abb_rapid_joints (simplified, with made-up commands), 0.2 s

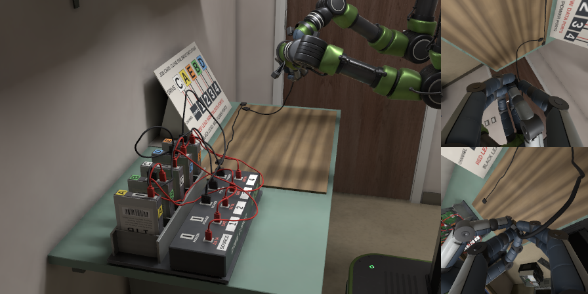R joints -25 -1 122 27 -65 151, 487 41 257, 25 27 -93, -53 -77 -37, 4, tips 0 -3 143, 12 11 143, -12 24 146. L joints 3 -5 114 65 -64 156, 496 50 253, 7 -75 -66, 83 -32 45, 11, tips 0 15 145, 12 -8 146, -12 -18 146. Torso joints 777. Base. Camera 310 1529 690, 25 -87 -43, -96 -27 -2
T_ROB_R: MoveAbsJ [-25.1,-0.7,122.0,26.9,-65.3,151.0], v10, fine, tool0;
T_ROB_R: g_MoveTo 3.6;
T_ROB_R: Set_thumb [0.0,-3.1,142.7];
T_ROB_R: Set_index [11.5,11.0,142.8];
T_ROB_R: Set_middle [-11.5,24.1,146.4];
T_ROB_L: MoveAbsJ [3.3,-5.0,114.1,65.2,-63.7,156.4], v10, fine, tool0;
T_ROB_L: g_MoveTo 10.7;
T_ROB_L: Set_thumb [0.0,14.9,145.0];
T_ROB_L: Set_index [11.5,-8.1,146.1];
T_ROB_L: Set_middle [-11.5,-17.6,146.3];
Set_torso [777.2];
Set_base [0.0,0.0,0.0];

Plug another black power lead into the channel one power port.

T_ROB_R: MoveAbsJ [-25.1,-0.9,122.1,26.9,-65.4,151.0], v10, fine, tool0;
T_ROB_R: g_MoveTo 0.0;
T_ROB_R: Set_thumb [0.0,20.2,127.7];
T_ROB_R: Set_index [11.5,-17.6,125.2];
T_ROB_R: Set_middle [-11.5,24.0,146.2];
T_ROB_L: MoveAbsJ [3.4,-4.9,114.0,65.2,-63.8,156.3], v10, fine, tool0;
T_ROB_L: g_MoveTo 0.0;
T_ROB_L: Set_thumb [0.0,15.8,146.3];
T_ROB_L: Set_index [11.5,-8.0,146.1];
T_ROB_L: Set_middle [-11.5,-8.0,146.9];
